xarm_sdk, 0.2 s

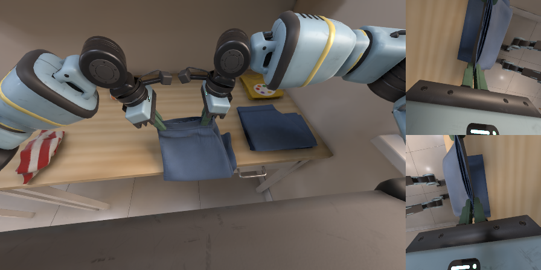R 477 -40 973, 4 26 -97, 100 6 5, 6. L 469 94 972, 5 -25 -97, -100 -5 -4, 5. Base. Head -6 54. Camera 187 -7 1300, 58 -6 -81, -10 -100 0
right.set_servo_cartesian([476.5, -40.4, 973.5, 176.8, -14.8, 94.0])
right.set_gripper_position(46)
left.set_servo_cartesian([469.2, 94.4, 972.3, -177.6, -14.9, -87.8])
left.set_gripper_position(38)
base.move(0.0, 0.0, 0.0)
head.move(-5.7, 54.4)

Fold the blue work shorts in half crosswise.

right.set_servo_cartesian([495.7, -39.3, 956.5, 176.8, -14.8, 94.1])
right.set_gripper_position(50)
left.set_servo_cartesian([488.3, 94.5, 956.3, -177.5, -15.0, -87.8])
left.set_gripper_position(0)
base.move(-0.1, 0.0, 0.0)
